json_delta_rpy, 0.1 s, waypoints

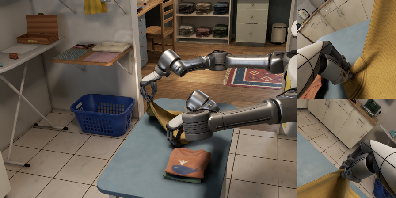R 765 6 963, 0 0 -100, 98 21 0, 0, tips 17 40 135, 26 54 136, 7 55 136, -11 51 132. L 602 130 817, 2 1 -100, -79 -62 -2, 0, tips 17 -40 135, 26 -53 135, 6 -55 135, -11 -52 131. Base. Camera 219 1484 1703, 32 -85 -42, -94 -32 -5

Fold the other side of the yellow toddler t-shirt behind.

{"right": {"position": {"x": 1.1, "y": 0.1, "z": 0.1}, "rotation": {"roll": -0.1, "pitch": 0.0, "yaw": 0.5}, "thumb": {"thumb_x": 5.8, "thumb_y": 40.3, "thumb_z": -20.7}, "index": {"index_x": -7.0, "index_y": -22.3, "index_z": -11.4}, "middle": {"middle_x": -0.7, "middle_y": -12.2, "middle_z": -7.0}, "ring": {"ring_x": 0.0, "ring_y": 0.7, "ring_z": 0.0}}, "left": {"position": {"x": 0.1, "y": -0.3, "z": -2.1}, "rotation": {"roll": 0.1, "pitch": 0.3, "yaw": 0.0}, "grip": 0.01, "thumb": {"thumb_x": 4.7, "thumb_y": -38.9, "thumb_z": -19.4}, "index": {"index_x": -6.2, "index_y": 20.9, "index_z": -10.3}, "middle": {"middle_x": -1.1, "middle_y": 12.0, "middle_z": -6.0}, "ring": {"ring_x": 0.0, "ring_y": -0.6, "ring_z": 0.9}}, "base": {"forward": 0.4, "left": -0.2, "turn_left": 0.1}}
